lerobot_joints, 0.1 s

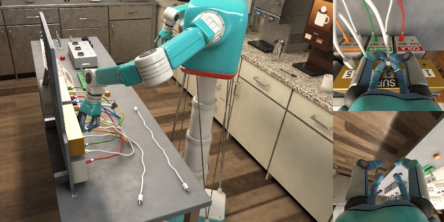R joints 23 72 -43 142 52 -91 48, 304 -332 244, 22 -10 -97, 92 35 17, 38, tips 0 -25 123, 26 0 123, 0 26 123, -26 0 123. L joints 38 80 -63 103 63 -61 29, 419 486 184, 20 15 -97, -97 19 -17, 13, tips 0 11 121, 12 0 121, 0 -16 123, -15 0 123. Torso joints 674. Base. Camera -42 1386 881, 14 -84 -52, -98 -21 6
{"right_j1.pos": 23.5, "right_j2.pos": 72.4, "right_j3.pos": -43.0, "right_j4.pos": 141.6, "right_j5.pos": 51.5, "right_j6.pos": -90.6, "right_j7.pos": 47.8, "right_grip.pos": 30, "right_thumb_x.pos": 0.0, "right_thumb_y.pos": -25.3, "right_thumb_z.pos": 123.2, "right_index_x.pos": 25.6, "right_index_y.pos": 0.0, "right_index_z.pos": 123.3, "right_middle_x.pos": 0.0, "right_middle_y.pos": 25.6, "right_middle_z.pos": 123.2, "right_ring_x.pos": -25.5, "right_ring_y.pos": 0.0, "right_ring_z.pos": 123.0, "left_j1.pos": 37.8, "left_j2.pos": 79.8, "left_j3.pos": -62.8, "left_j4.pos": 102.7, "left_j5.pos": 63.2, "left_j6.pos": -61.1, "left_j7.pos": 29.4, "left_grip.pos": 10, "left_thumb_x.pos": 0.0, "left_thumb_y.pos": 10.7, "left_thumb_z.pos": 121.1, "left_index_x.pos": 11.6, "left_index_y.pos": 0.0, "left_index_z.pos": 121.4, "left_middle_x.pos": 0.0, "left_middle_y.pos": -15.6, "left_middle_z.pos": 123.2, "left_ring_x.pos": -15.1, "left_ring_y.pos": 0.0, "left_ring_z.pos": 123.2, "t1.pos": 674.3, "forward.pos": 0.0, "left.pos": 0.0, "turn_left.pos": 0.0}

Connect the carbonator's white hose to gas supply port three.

{"right_j1.pos": 23.8, "right_j2.pos": 72.0, "right_j3.pos": -43.1, "right_j4.pos": 141.3, "right_j5.pos": 51.6, "right_j6.pos": -90.9, "right_j7.pos": 47.8, "right_grip.pos": 30, "right_thumb_x.pos": 0.0, "right_thumb_y.pos": -25.8, "right_thumb_z.pos": 123.3, "right_index_x.pos": 25.8, "right_index_y.pos": 0.0, "right_index_z.pos": 123.4, "right_middle_x.pos": 0.0, "right_middle_y.pos": 26.0, "right_middle_z.pos": 123.6, "right_ring_x.pos": -25.4, "right_ring_y.pos": 0.0, "right_ring_z.pos": 123.1, "left_j1.pos": 38.0, "left_j2.pos": 79.6, "left_j3.pos": -62.7, "left_j4.pos": 101.4, "left_j5.pos": 63.0, "left_j6.pos": -60.6, "left_j7.pos": 28.7, "left_grip.pos": 0, "left_thumb_x.pos": 0.0, "left_thumb_y.pos": -10.8, "left_thumb_z.pos": 104.6, "left_index_x.pos": -21.1, "left_index_y.pos": 0.0, "left_index_z.pos": 94.6, "left_middle_x.pos": 0.0, "left_middle_y.pos": 21.0, "left_middle_z.pos": 93.3, "left_ring_x.pos": 21.6, "left_ring_y.pos": 0.0, "left_ring_z.pos": 92.4, "t1.pos": 674.4, "forward.pos": -0.3, "left.pos": 0.0, "turn_left.pos": 0.0}
